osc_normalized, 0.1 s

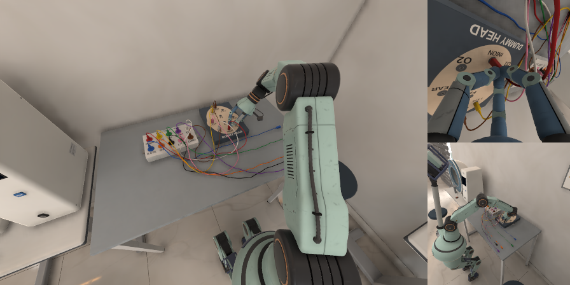R 525 -114 80, 0 61 -79, 0 79 61, 0, tips 0 -5 146, 6 5 147, -7 4 147. Base. Head -22 52. Camera 46 182 629, 57 -23 -79, -37 -93 0

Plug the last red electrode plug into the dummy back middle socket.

[0.000, 0.000, 0.000, 0.000, 0.000, 0.000, 1.00, 0.000, -0.063, 0.012, 0.062, 0.037, 0.018, -0.062, 0.031, 0.019, 0.000, 0.000, 0.000, 0.000, 0.000]
